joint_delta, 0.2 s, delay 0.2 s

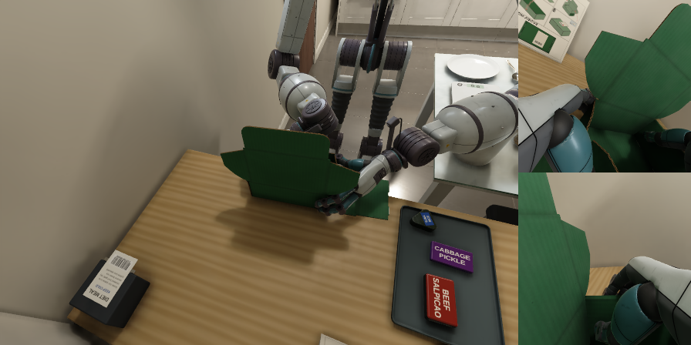R joints 16 16 -31 106 -45 -90 125, 650 -230 890, 73 -12 -68, 3 -98 20, 22, tips 22 41 152, 30 83 154, 6 83 153. L joints 31 39 -57 102 33 -13 84, 597 -41 886, 3 -91 -40, -100 -3 0, 119, tips 21 31 141, 30 -147 142, 6 -147 143. Torso joints 568. Base. Camera 1033 13 1500, -52 -32 -79, -37 92 -13

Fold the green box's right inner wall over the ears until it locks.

R506501504495512504488497t500502500i500497500m500499500 L502501501494503503500500t500500501i500500501m500500500 B500500500
